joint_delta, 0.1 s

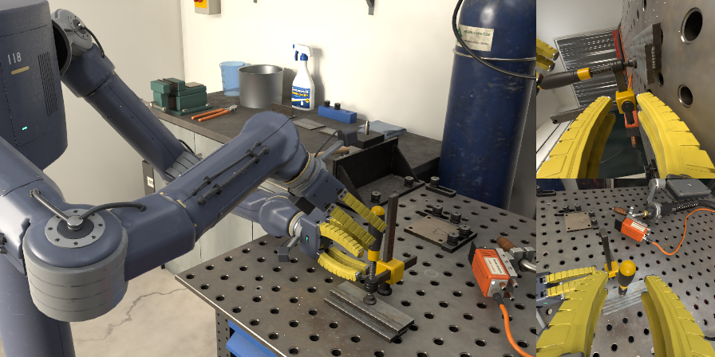R joints 70 37 -74 105 -159 75 24, 729 -118 181, 68 28 -68, 42 -91 5, 54. L joints 32 15 -46 81 -142 10 -104, 740 -33 54, 75 -66 -6, -1 9 -100, 36. Camera 653 -954 618, -10 91 -39, 99 11 0

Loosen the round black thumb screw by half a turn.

R489481499459501476490499 L518488483466514477502499
